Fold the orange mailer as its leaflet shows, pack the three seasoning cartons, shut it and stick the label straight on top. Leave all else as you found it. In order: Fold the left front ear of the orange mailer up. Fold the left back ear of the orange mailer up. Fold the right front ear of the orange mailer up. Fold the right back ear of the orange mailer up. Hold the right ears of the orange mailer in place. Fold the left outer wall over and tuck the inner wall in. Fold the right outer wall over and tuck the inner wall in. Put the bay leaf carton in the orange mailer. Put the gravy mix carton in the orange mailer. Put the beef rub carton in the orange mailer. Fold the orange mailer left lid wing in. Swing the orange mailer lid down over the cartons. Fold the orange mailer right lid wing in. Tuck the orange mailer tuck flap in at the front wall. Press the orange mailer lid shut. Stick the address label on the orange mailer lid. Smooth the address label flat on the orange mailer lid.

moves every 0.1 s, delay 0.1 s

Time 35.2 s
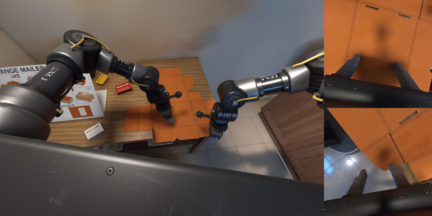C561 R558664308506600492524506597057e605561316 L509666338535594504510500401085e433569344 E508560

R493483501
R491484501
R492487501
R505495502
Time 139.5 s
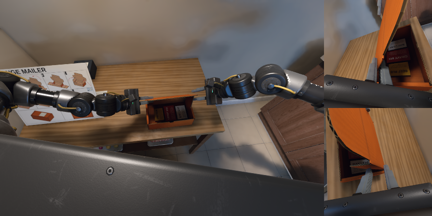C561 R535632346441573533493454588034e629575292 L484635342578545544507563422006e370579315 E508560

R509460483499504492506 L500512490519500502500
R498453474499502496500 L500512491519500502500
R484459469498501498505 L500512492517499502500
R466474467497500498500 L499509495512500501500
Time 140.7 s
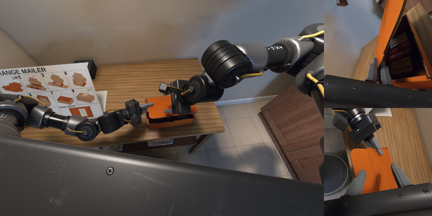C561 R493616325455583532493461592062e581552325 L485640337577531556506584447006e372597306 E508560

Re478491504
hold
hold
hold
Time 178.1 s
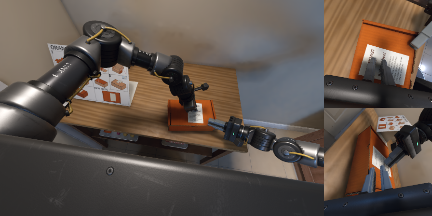C561 R553648319418529549491409540013e646585254 L540650337547588502499503400012e451562343 E508560

L500503469e506503498
L500503471
L500503473
R502495499499500499509 L497493482499501500510
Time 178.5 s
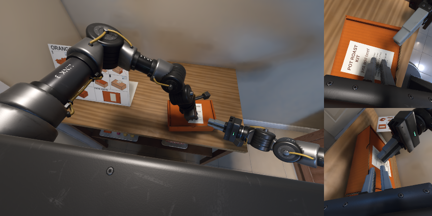C561 R553648319418529549491409540012e646585254 L540651326547588503499503400012e453563342 E508560

R509479496 L491475497
R519466489499500499525 L481460515500500500528e477466509
R529463482 L471456522e467461509
R535466477500500500525 L464459525500500500523e458464508
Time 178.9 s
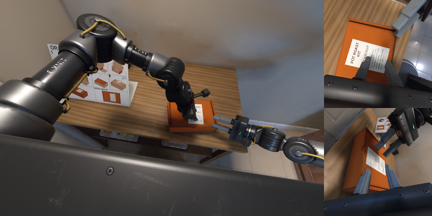C561 R559638315418531549491409541041e650575246 L533639327547588502499503400041e446554344 E508560

R539469476 L463460526
R532475481 L470468522
R518487489 L483483512
hold
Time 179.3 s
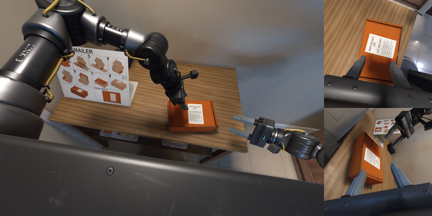C561 R571629308419531549491409541060e655565236 L523627334547588502499503400059e434545346 E508560

hold
hold
hold
hold
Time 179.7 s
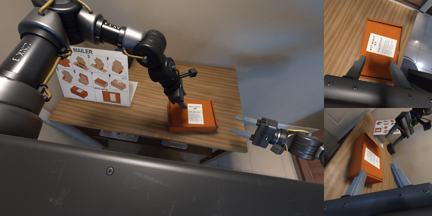C561 R571629308418530549491409541060e654563234 L522627335547588501498502400059e432544345 E508560

L499500500
R499501500
hold
hold
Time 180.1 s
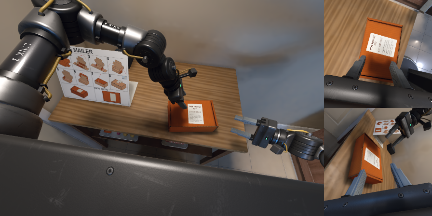C561 R571629308418530549491409541060e654564234 L522627335547588502498503400059e432544346 E508560

hold
L499500499
hold
hold
hold
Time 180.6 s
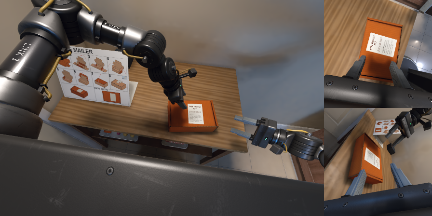C561 R571629308418530549491409541060e654564234 L522627335547588502499503400059e432544346 E508560

L500500500
hold
hold
hold
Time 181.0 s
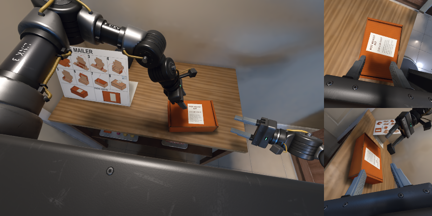C561 R571629308418530549491409541060e654564234 L522627335547588502499503400059e432544346 E508560

hold
hold
hold
hold
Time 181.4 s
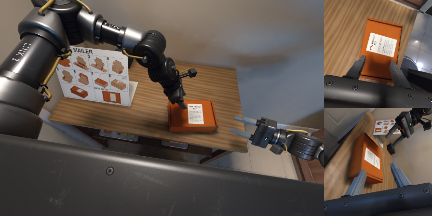C561 R571629308418530549491409541060e654564234 L522627335547588502499503400059e432544346 E508560

done
